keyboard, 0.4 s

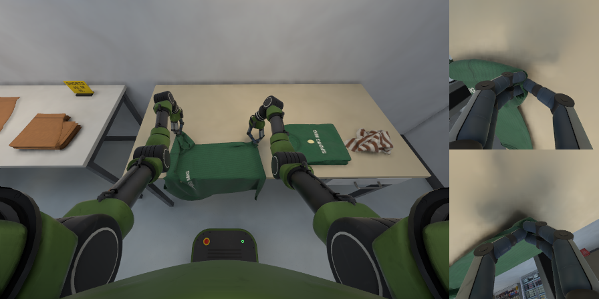R 177 754 541, 0 92 -40, 84 -21 -49, 0, tips 0 -5 141, 12 7 144, -12 7 144. L -273 747 598, 0 94 -34, 28 33 90, 0, tips 0 6 142, 12 -6 144, -12 -4 143. Base. Head 0 57. Camera 1606, 0 84 54, 100 0 0

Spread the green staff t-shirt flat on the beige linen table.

R> r1 s1 L> r1 s1 B 11 -1 0.0
